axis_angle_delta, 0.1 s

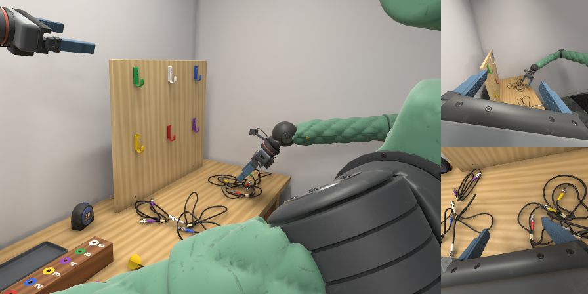R 728 -346 106, 50 40 -77, 55 -83 -8, 110. L 708 242 539, 18 -98 -7, -94 -15 -31, 110. Base. Camera -21 514 522, 69 -67 -27, -69 -72 5

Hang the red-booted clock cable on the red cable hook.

right position: 0.3 -2.0 -1.5; rotation: -0.78 0.28 -0.55 5.4
left position: 0.0 0.0 -0.1; rotation: -0.87 -0.46 -0.16 0.1
